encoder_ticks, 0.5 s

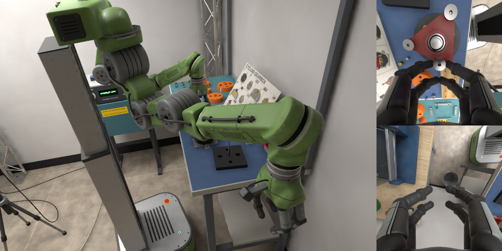R joints 71 32 66 13 121 146 -39, 262 -716 279, 0 0 -100, 0 100 0, 25, tips 18 -20 146, 18 21 146, -18 21 146, -18 -20 147. L joints -31 -25 78 63 114 155 126, 404 5 154, 0 1 -100, -95 32 1, 20, tips 18 18 146, 18 -18 146, -18 -6 142, -18 6 142. Torso joints 768. Base. Camera 9 -951 759, 27 79 -56, 92 -38 -11
2853,2414,2801,2201,3430,3709,1601,25,18,-20,146,18,21,146,-18,21,146,-18,-20,147,1700,1760,2935,2759,3344,3811,3480,20,18,18,146,18,-18,146,-18,-6,142,-18,6,142,768,0,0,2048

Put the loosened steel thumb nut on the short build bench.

2853,2414,2802,2200,3430,3710,1601,25,18,-20,146,18,21,146,-18,21,146,-18,-20,146,1700,1888,2955,2557,3463,3671,2891,5,19,4,141,18,-1,140,-18,0,139,-18,0,139,768,0,0,2048
